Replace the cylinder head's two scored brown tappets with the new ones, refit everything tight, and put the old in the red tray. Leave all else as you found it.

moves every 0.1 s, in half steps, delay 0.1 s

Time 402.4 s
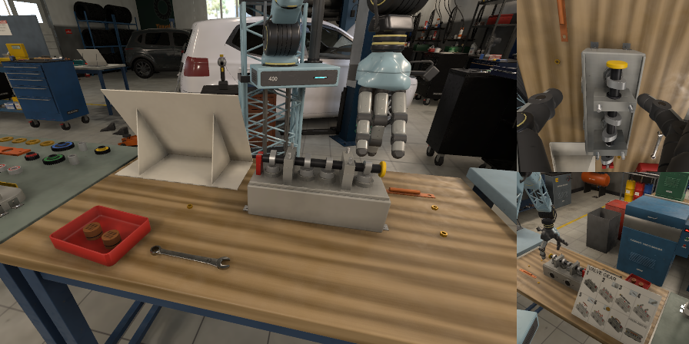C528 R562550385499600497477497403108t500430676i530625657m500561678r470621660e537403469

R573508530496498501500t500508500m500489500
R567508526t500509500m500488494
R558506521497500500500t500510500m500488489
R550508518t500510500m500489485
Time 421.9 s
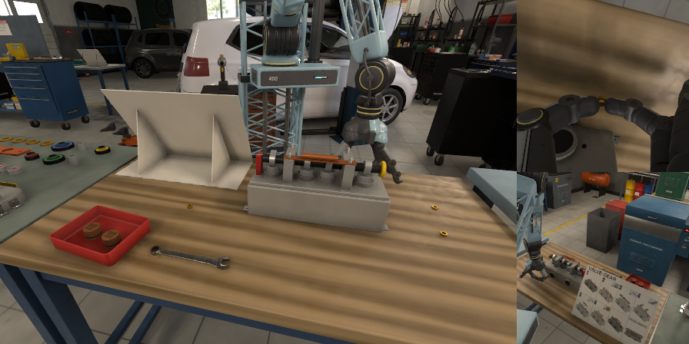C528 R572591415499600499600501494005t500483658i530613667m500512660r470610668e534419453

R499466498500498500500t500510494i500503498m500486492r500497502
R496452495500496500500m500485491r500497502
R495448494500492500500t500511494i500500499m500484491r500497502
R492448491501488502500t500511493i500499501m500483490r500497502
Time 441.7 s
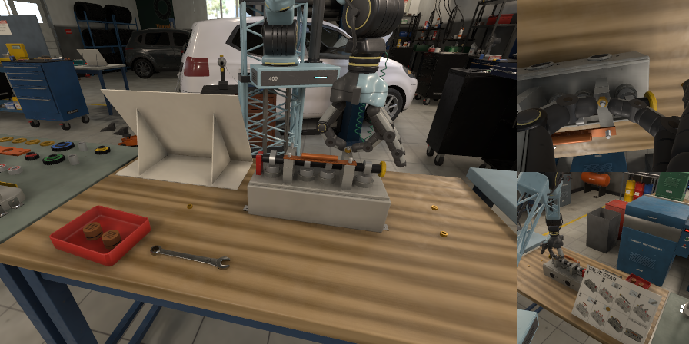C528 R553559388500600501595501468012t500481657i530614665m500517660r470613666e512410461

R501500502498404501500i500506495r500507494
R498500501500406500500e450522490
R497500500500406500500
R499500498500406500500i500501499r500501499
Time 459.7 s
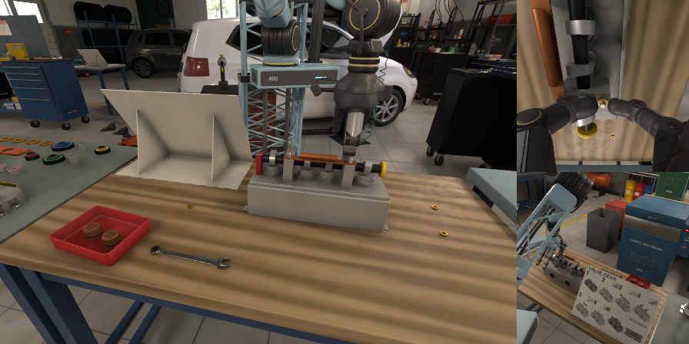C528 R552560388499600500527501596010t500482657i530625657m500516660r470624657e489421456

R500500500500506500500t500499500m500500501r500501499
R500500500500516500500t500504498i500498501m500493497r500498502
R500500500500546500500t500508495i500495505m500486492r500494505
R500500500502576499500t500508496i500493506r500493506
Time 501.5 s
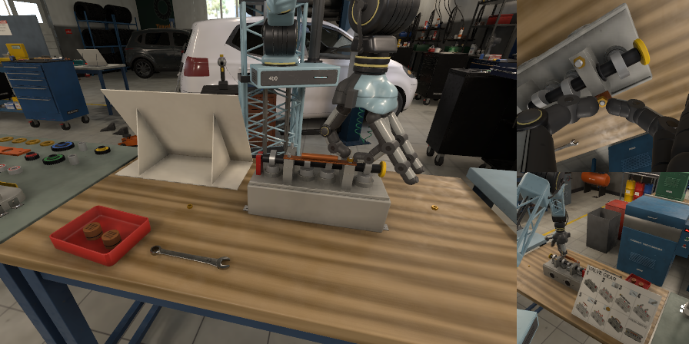C528 R549559373498600501573502431008t500483657i530622660m500514659r470625657e516415455

R500500500500544500500t500501500m500500501r500502498
R498500501502574499500t500504498i500501499m500494497r500502498e524496503
R500500500502592499500t500508496i500497503m500488493r500498501
R499500498500596500500i500493505m500487493r500494504
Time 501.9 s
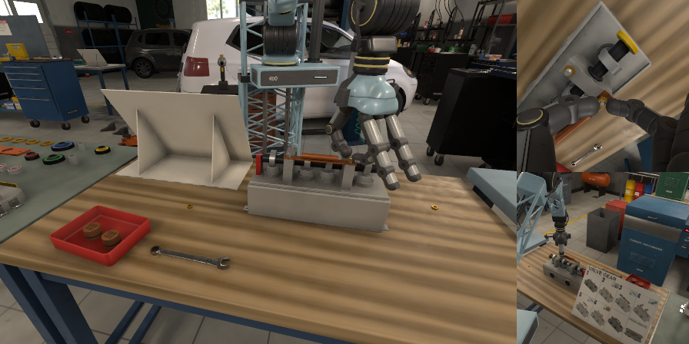C528 R549559373498600502550502413007t500483657i530621661m500514660r470620661e519415455

R500500500500594500500i500492506r500494504
R500500500500594500500t500507496i500492506m500488494r500497502
R498500501502594499500i500492505m500489495r500499500
R498500501500594500500t500506497i500493504m500490495e532496507
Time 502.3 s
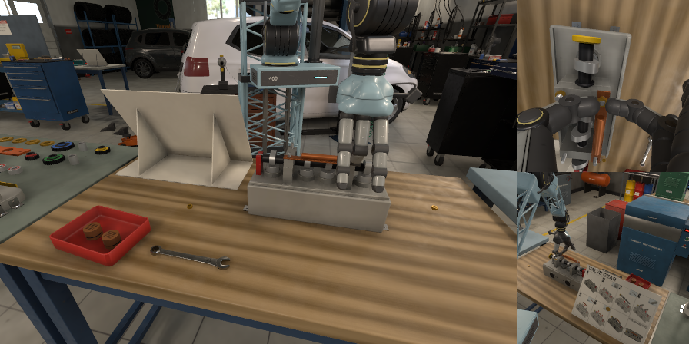C528 R549559373500600503475502403006t500484658i530611668m500513659r470606671e527414457

R500500500500594500500m500491496
R500502500501594502500t500505497i500494503m500492496
R501502502503594500500i500493504m500493496r500505497
R501502502500588500500t500504498i500493504m500494497
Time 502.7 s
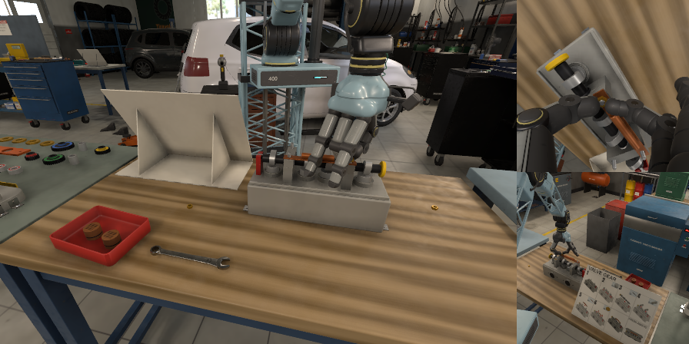C528 R549559373501600502425503434006t500484658i530604672m500513659r470603674e534413458

R500502500500558500500i500495503
Ri500497501
hold
hold
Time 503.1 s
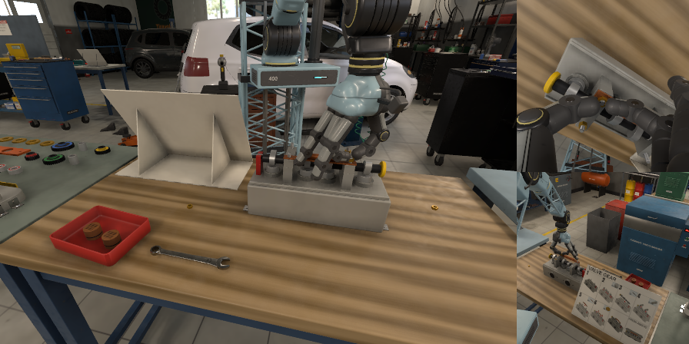C528 R549559373502600502404503471006t500484658i530597676m500513659r470607671e540413459

Rt500502499m500497499
Rt500499500m500499500
R500502500500492500500m500501500
R500502500500480500500t500499500
R500500500500452500500t500498500m500502500
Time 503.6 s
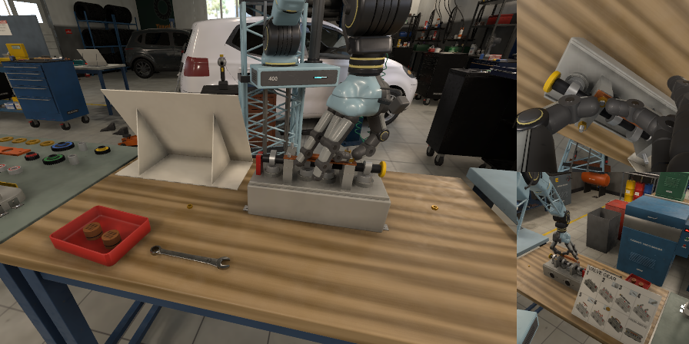C528 R549559373502600502405503467007t500484658i530596676m500514659r470608671e540413459

R500500500498424501500t500498500m500502500
R500500500498408501500t500498500m500502500
R501498502500404500500i500507497r500504497
R500498500500406500500i500517491r500508494e454504492
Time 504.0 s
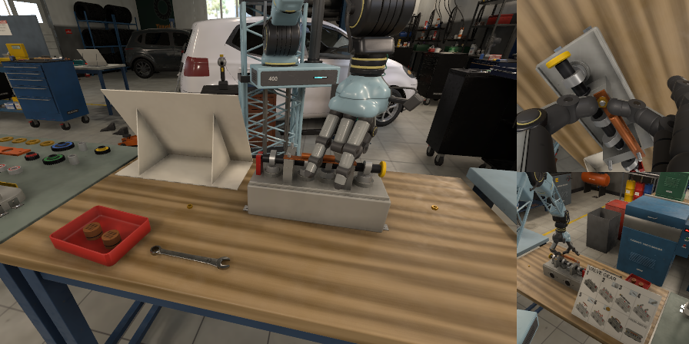C528 R549559373500600502436502424011t500482658i530597675m500516659r470608671e535413458

R500500500500406500500i500519489r500510492
R500500500500406500500i500517488r500509494
R503500500500406500500i500511491
R500500500500406500500i500508493r500511491
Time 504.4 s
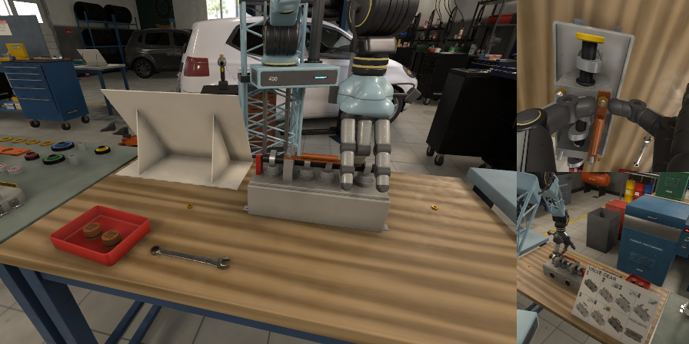C528 R549559373499600502498502400012t500481657i530618663m500516659r470615666e526414457

R500500500500406500500r500509492
R500500500500406500500i500505496
R501500502500412500500
R498500501500444500500
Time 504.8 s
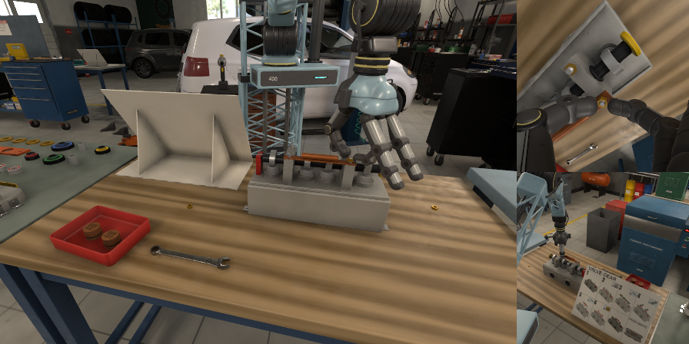C528 R550559373498600502561503421012t500481658i530623659m500516659r470621660e519415455

R498498501500478500500r500503497
Rr500503497
R500500500r500503497
Rr500503497
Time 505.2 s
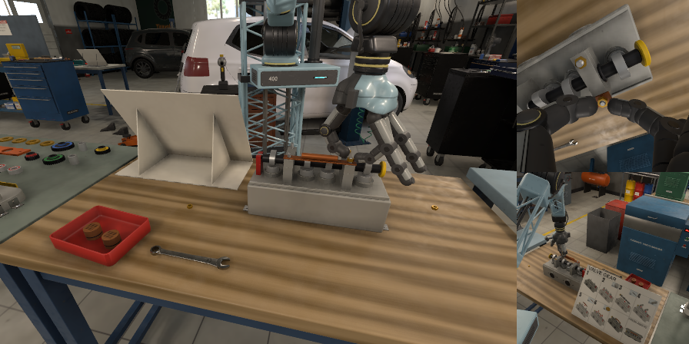C528 R549559373497600501574503433012t500481658i530625657m500516659r470619662e516416455

Rr500503497
Rr500503497
R500500500
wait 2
Rt500503500m500497500r500509492
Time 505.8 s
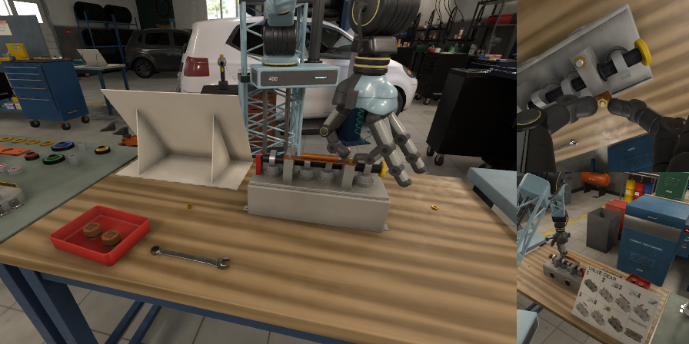C528 R549559373497600501574503432012t500481658i530625657m500516659r470616665e516416455

R500500500500502500500t500502499i500499501m500498499r500509493
Rt500506497i500496503m500492496r500505496
R500500500500502500500t500502501i500500499m500499501r500505495
R498500501500506500500t500501500i500499500m500497499r500502498
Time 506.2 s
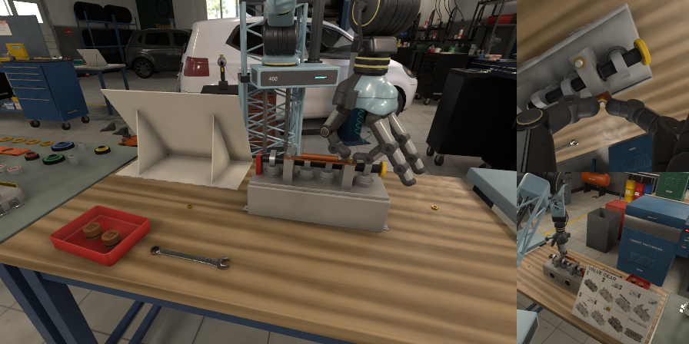C528 R549559373497600501573503432006t500484657i530622659m500513659r470622659e516416455

R500500500500516500500t500505497i500495504m500491495r500498502
R500502500500544500500t500508495m500486492r500495504
R500500500500574500500t500507496i500492506m500487493r500492506
R500500500500592500500i500492506r500492506e530494504
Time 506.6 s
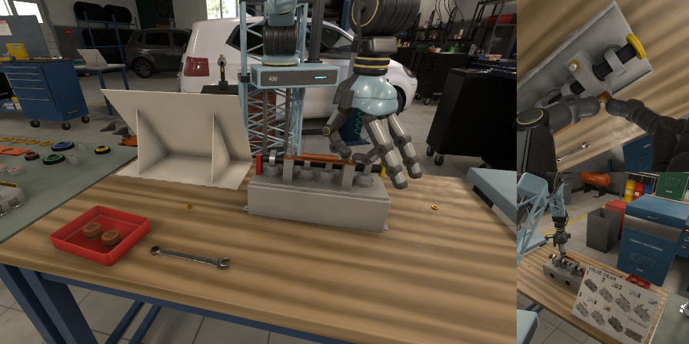C528 R549559373498600502557503418006t500484657i530618662m500514659r470618663e518416455

R500502500500596500500i500492505m500488494r500492506
R498502501500594500500i500492505m500489495r500492505
R500502500500594500500t500506497i500492505m500490495
R500502500500594500500i500493504
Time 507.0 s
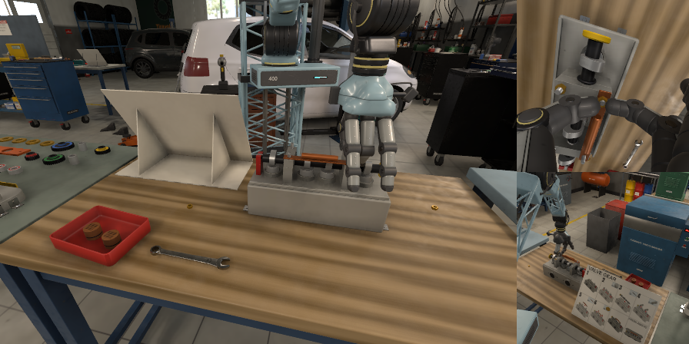C528 R549559373499600503492503400006t500484657i530608668m500513659r470607671e525414456

R500502500500594500500t500505497i500493504r500495503
R500502500500594500500i500493504m500491496r500494503
R500502500500594500500i500494503
R500502500500594500500i500494503m500492496r500496502
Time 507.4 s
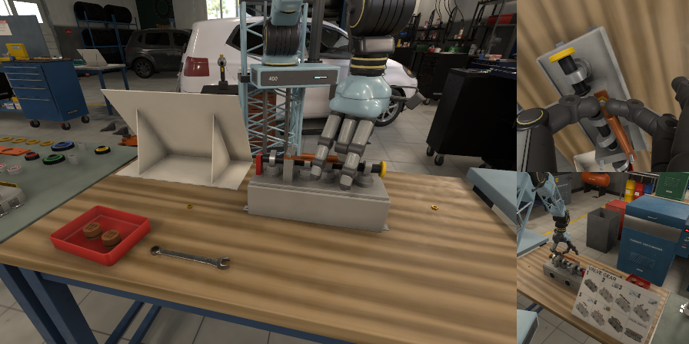C528 R549559373501600503438502422006t500484657i530601673m500513659r470602673e533413458

R500502500502588499500r500496502
R500502500500558500500
hold
hold
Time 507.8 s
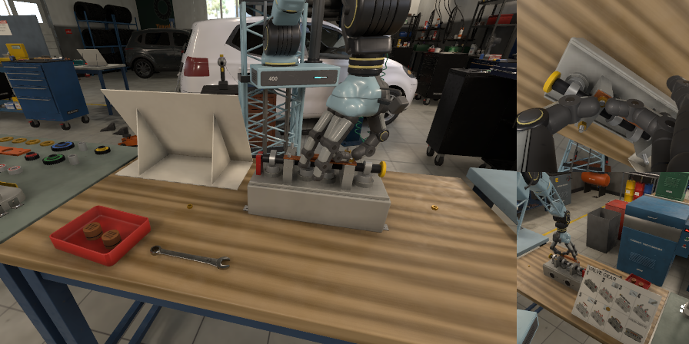C528 R549559373502600502404502471006t500484657i530595676m500513659r470597676e540413459

hold
Rt500502499m500496498
R500502500500496500500t500501500m500499500
R500502500500492500500t500499500m500501500
R500502500500482500500
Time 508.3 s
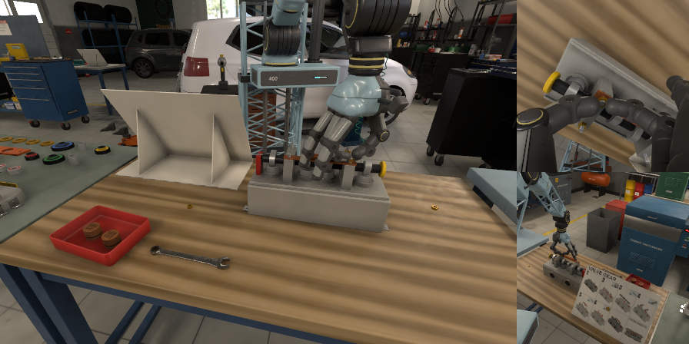C528 R549559373502600501405502470006t500484657i530595676m500513659r470596676e540413459

R500502500500452500500t500498500m500502500
R500500500500422500500t500498500m500502500
R502500499500408500500t500498500m500502500e457504490
R502500499500406500500
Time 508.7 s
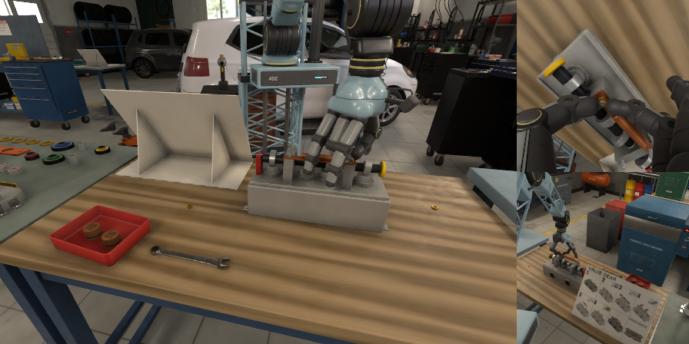C528 R549559373501600502424502435010t500482657i530595676m500515659r470596676e536413458

R500500500500406500500i500510495r500509495
R498498501498404501500i500516491r500517490
R500498500498406501500i500517490m500501501r500520487
R501500502500406500500i500515490r500516489
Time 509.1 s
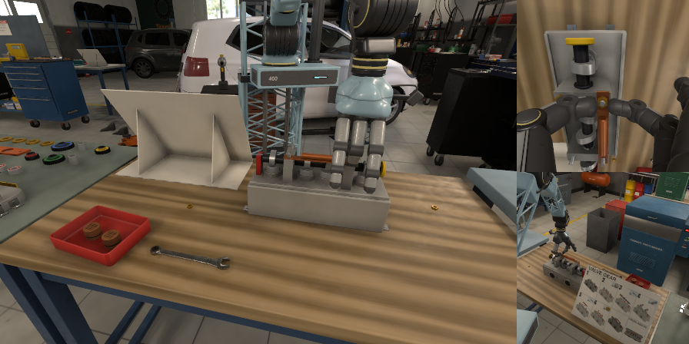C528 R549559373499600502482502402011t500481657i530607670m500516659r470608669e528414457

R500500500500406500500i500511492r500512491
R498500501500406500500i500509493r500508494
R500500500500406500500i500507495
R500500500500412500500e458510494
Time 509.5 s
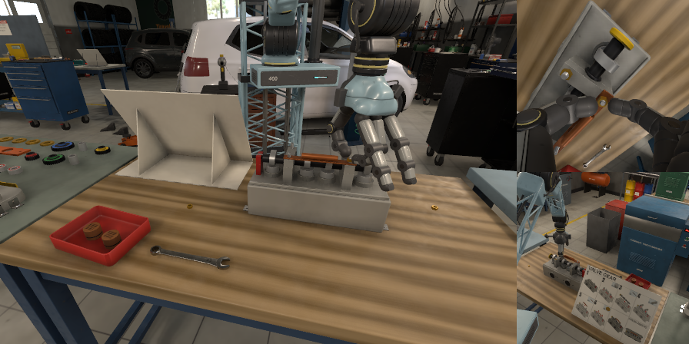C528 R549559373498600502547502412012t500481657i530621660m500517660r470624658e521415456

R500500500500444500500i500502498r500501499
hold
R501500502500498500500i500501499
Ri500505496
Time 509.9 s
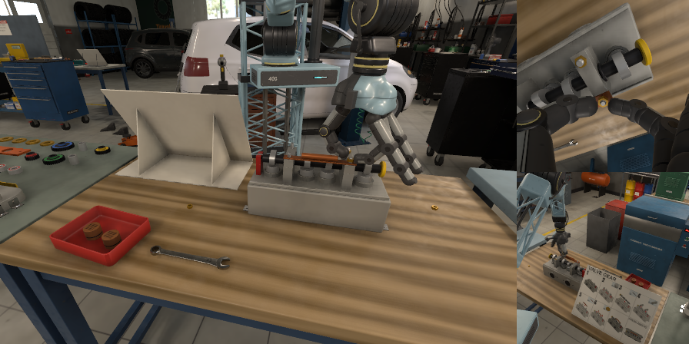C528 R549559373497600501574502433012t500481657i530621661m500517660r470623658e515416455

Rt500501500i500504496m500498500
Rm500499500
R500500500500502500500t500503499i500499501m500495498r500500499
Rt500501501i500501499m500499500r500501499
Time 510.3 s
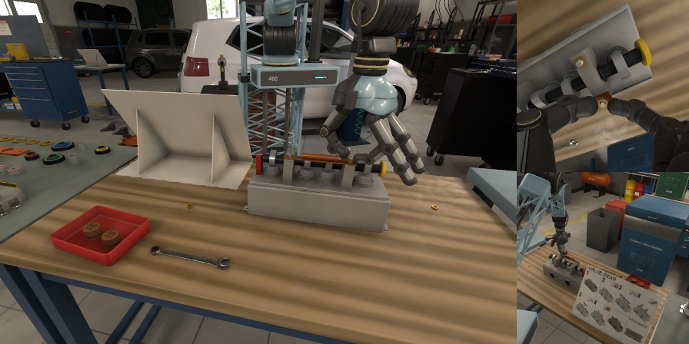C528 R549559373497600501574502432010t500482657i530624657m500516660r470623658e515416455

R500500500500502500500r500502498
R500500500500506500500t500502499i500498502m500496498r500502498
R500500500500516500500i500495504m500496498r500500499
R500500500500544500500i500493506m500496498r500499500
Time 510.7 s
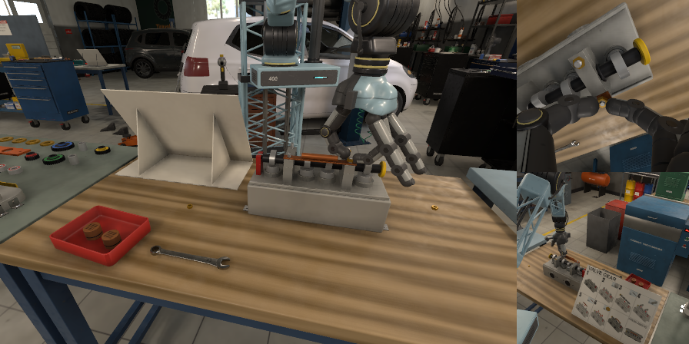C528 R549559373498600501571502430007t500483657i530624658m500513659r470620661e516416455

R498500501500574500500t500502499m500496499r500500499
R500500500500592500500i500494505m500495498r500501499
R500500500502596499500t500503499i500494504m500494498r500502499
R500500500502596499500i500495504m500493497r500501499
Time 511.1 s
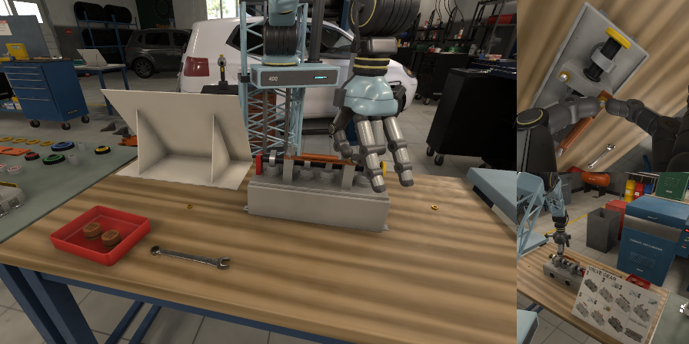C528 R549559373498600502526502403006t500484657i530616664m500513659r470614666e522415456

R498500501500594500500t500504498i500495503m500492497e532496504
R498502501500594500500t500505498i500494504m500491496r500498502
R498502501500594500500t500506497r500493505
R500502500500594500500i500493504m500490495r500492505
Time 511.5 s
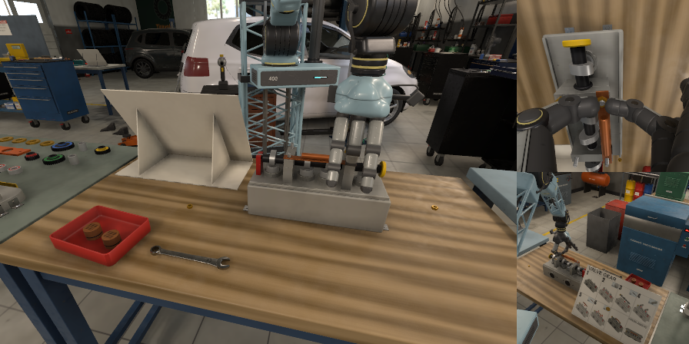C528 R549559373500600503459502409006t500484657i530609669m500513659r470614666e528414457

R501502502501594502500i500493504m500491496r500493504
R501502502502594499500t500505498i500493504m500492496r500494504
R500502500502588499500i500493503r500492504
R500502500500558500500
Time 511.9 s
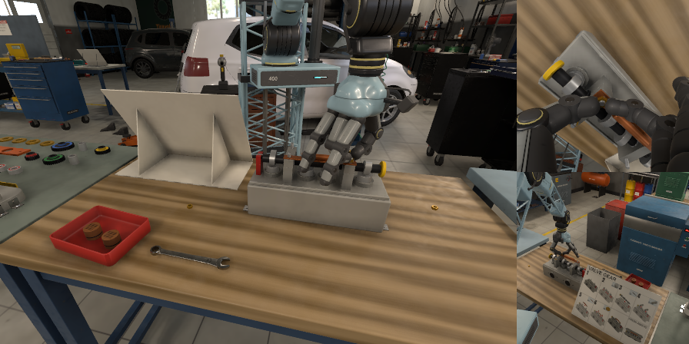C528 R549559373502600502411503454006t500484658i530601673m500513659r470605671e537413458

Rt500504498i500495502m500493497r500496502
Rr500495502
Ri500498501
Rt500503499m500495498r500498501
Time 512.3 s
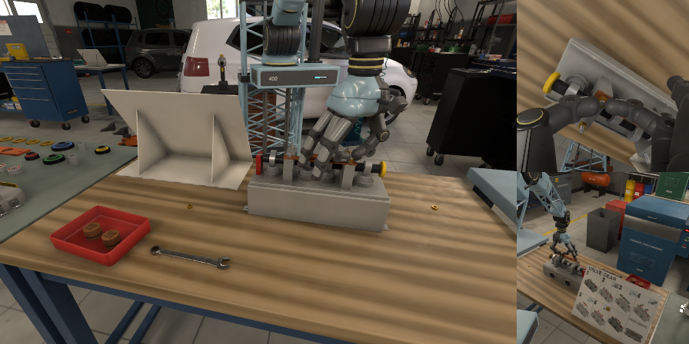C528 R549559373502600502404503471006t500484658i530596676m500513660r470597675e540413459

Rt500501499i500501500m500498499r500502499
R502502499500496500500t500499500m500501500r500503499
R502502499500492500500
R500502500500480500500t500498500m500501500
R500500500500452500500t500498500m500501500
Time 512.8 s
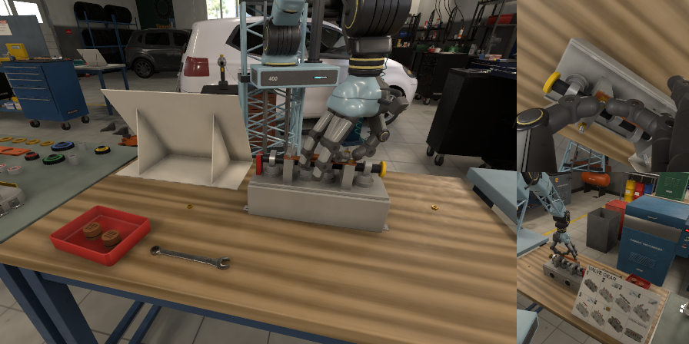C528 R549559373502600502405503470007t500484658i530597676m500513659r470599675e540413459

R500500500500424500500t500498500m500502500
R500500500498408501500m500502500e459502493
R501500502498404501500t500499500
R500498500500404500500i500511494r500511494
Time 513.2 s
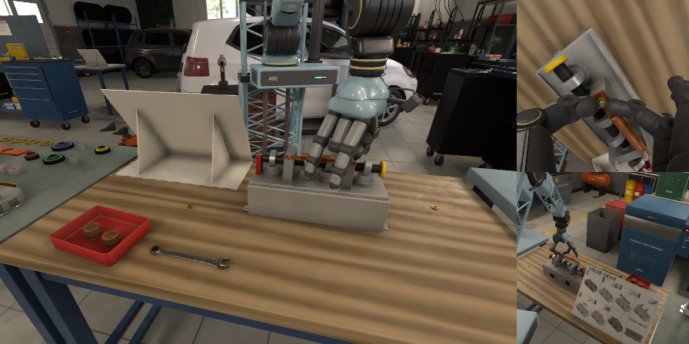C528 R549559373501600502429502429011t500481658i530597676m500515659r470599675e534413458

R500498500500406500500i500517490m500501500r500516490
R500500500500406500500i500516490r500516490
R501500502500406500500i500516489r500513490
R500500500500406500500i500512491r500510492
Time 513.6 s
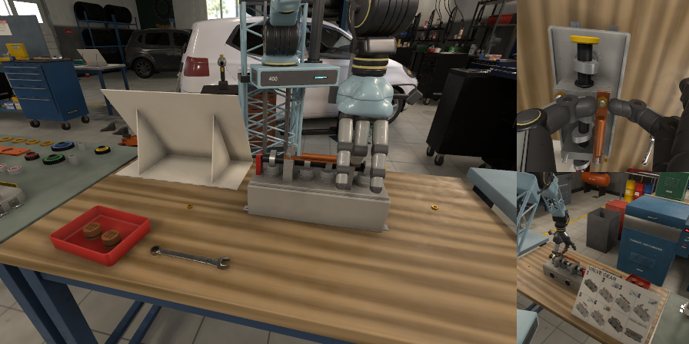C528 R549559373499600502490502401012t500481658i530611667m500517660r470614666e526414456

R500500500500406500500i500508493r500505496
R500500500498406501500i500503497
R500500500498414501500i500505496r500504496e459508495
R500500500500444500500i500503497
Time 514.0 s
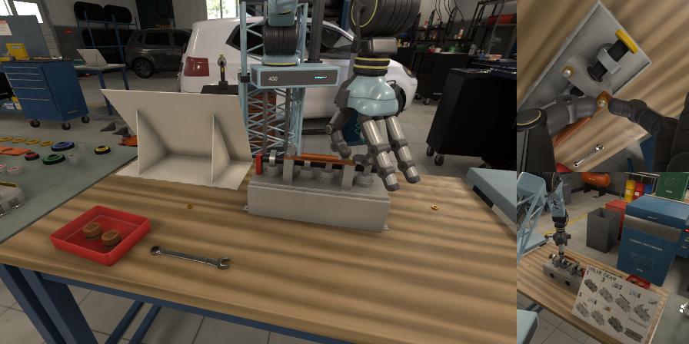C528 R549559373497600501555503416012t500481658i530620661m500517660r470622659e519415455

Ri500504496
hold
hold
hold
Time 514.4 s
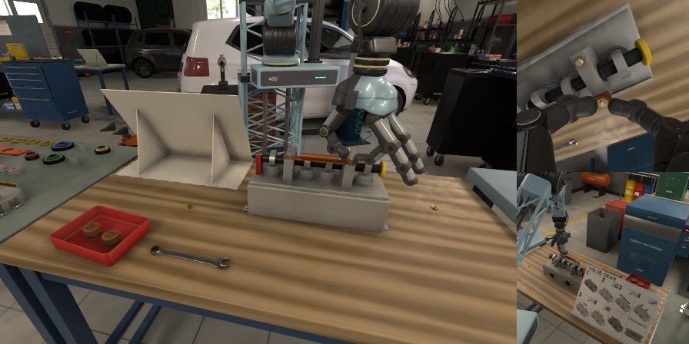C528 R549559373497600501574503433012t500481658i530624657m500517660r470624657e515416455

Rt500501500m500499500
Rt500504500m500496500
Rt500503499i500498502m500496498r500498502
R500500500500502500500t500501500i500500501m500500501r500501500
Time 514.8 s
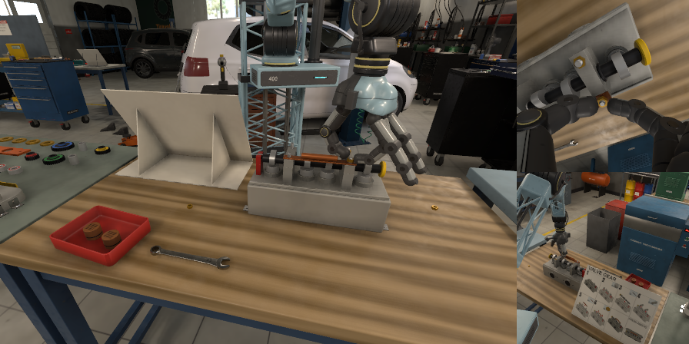C528 R549559373497600501573503432008t500483657i530625657m500515659r470624657e515416455

R500500500500506500500t500499500m500500501
R501500502500516500500t500503499i500497503m500495498r500497502
R500500500500546500500t500507496i500494505m500488493r500494505
R498500501500576500500t500508496i500491507m500488493r500492507
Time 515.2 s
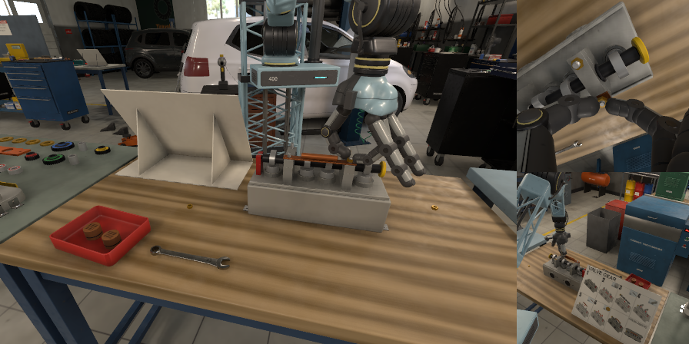C528 R549559373497600501567503426006t500484657i530623659m500513659r470621660e516416455

R498500501500592500500i500492507m500487494r500494505
R500500500500594500500i500492506m500488494r500495504
R500500500502594499500i500492505r500495504
R500500500502594499500t500506497i500492505m500490495r500496503
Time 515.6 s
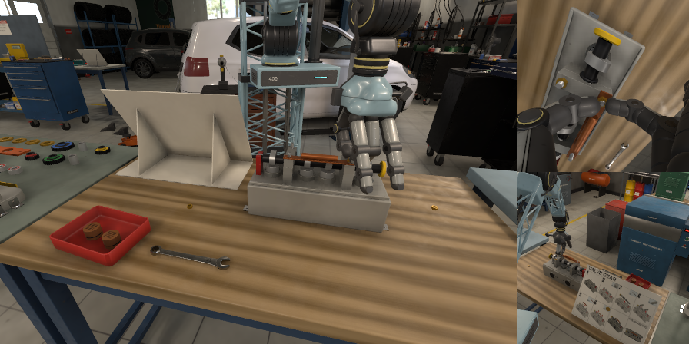C528 R549559373498600502518503402006t500484657i530614666m500513659r470613667e523415456

R500502500500596500500t500505497i500492505m500491496r500497502
R498502501500596500500i500492505m500492496
R498502501500594500500i500493504r500499500
R500502500500594500500t500504498m500493497r500499501e534498505
